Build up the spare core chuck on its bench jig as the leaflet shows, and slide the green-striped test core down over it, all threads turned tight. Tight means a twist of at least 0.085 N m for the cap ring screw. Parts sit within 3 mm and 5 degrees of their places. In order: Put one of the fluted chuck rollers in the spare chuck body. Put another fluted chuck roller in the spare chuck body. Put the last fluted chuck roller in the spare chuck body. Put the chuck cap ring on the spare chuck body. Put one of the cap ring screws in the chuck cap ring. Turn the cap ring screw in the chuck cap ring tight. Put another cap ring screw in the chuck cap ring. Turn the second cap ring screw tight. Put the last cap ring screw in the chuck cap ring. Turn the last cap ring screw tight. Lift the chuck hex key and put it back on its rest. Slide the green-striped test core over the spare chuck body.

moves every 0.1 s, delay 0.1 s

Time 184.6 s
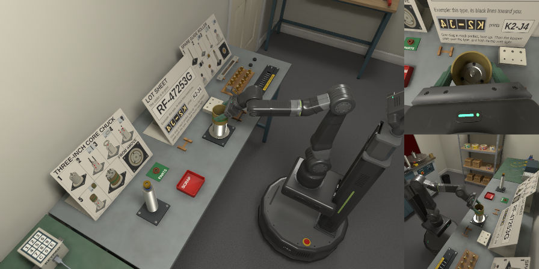C550 R522787527435572522532500595083e648729491

R501522500
R500526500
R500528500
R501528500
R501524500
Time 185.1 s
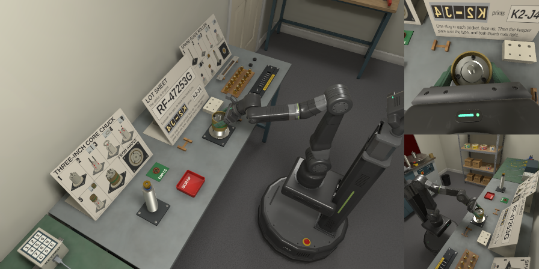C550 R522801527434572522531500595083e644730491

R501518500
R501509500
hold
hold
R500500500500500500517
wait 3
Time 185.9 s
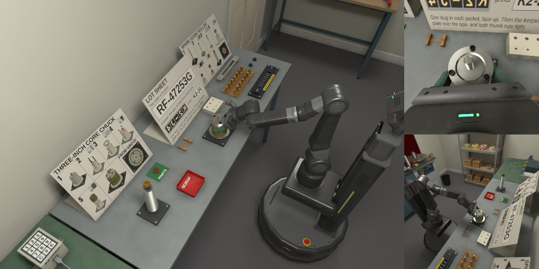C550 R522807527434572522531500595083e643730492

hold
hold
R504496499
R511489497
R517480495
